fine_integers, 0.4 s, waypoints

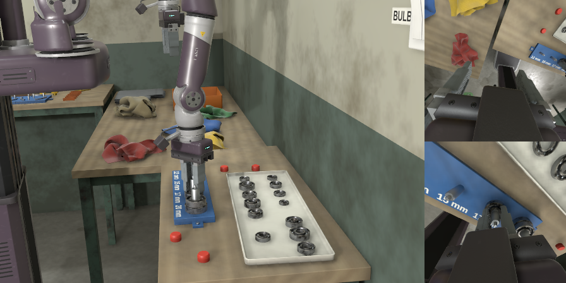R 317 -176 42, 0 0 -100, 58 -81 0, 24. L 360 250 332, 0 0 -100, 0 -100 0, 94. Base. Camera 82 -1241 473, 25 93 -28, 96 -27 -4
31670,-17583,4190,29897,9626,-4,2373,36003,24960,33226,-31375,2,-74,9400,0,0,0

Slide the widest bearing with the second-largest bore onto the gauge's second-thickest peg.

31863,-17637,4990,29770,9818,-15,2391,36104,24863,33313,-31416,2,19,9400,37,42,2
